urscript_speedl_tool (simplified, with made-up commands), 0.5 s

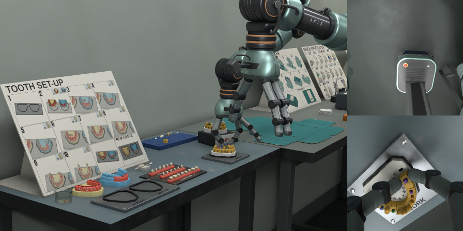R 180 433 1781, 1 100 1, 96 -1 27, 52, tips 0 -13 144, 12 12 144, -12 102 129. L 174 233 1148, 0 100 0, -56 0 83, 126, tips 0 75 145, 12 -74 147, -12 -74 147. Base. Camera 1293, 0 19 98, 100 -2 0

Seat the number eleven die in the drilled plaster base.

right: speedl(in_tool([0.000, 0.000, 0.000, 0.00, 0.00, 0.00]), a=5)
right: rq_move(144)
right: set_thumb([0.000, -0.008, 0.002])
right: set_index([0.000, 0.009, 0.002])
right: set_middle([0.000, 0.000, 0.000])
left: speedl(in_tool([0.000, 0.000, 0.000, 0.00, 0.00, 0.00]), a=5)
left: rq_move(0)
left: set_thumb([0.000, 0.000, 0.000])
left: set_index([0.000, 0.000, 0.000])
left: set_middle([0.000, 0.000, 0.000])
set_base([0.000, 0.000, 0.000])
